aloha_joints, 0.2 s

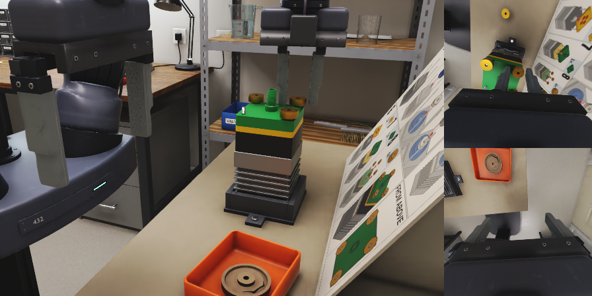R joints -16 18 -4 91 -19 76 13, 450 -190 176, 0 0 -100, 9 -100 0, 110. L joints -35 40 -29 70 -2 78 119, 538 109 162, 0 0 -100, 96 29 0, 31. Torso joints 453. Camera 691 -430 301, -42 83 -37, 89 46 0
[-0.613, 0.695, -0.500, 1.218, -0.032, 1.364, 2.072, 0.29, -0.283, 0.316, -0.063, 1.590, -0.330, 1.332, 0.225, 1.00, 0.453]

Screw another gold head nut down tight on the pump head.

[-0.615, 0.695, -0.502, 1.217, -0.030, 1.366, 2.087, 0.00, -0.282, 0.316, -0.063, 1.590, -0.330, 1.331, 0.225, 1.00, 0.453]
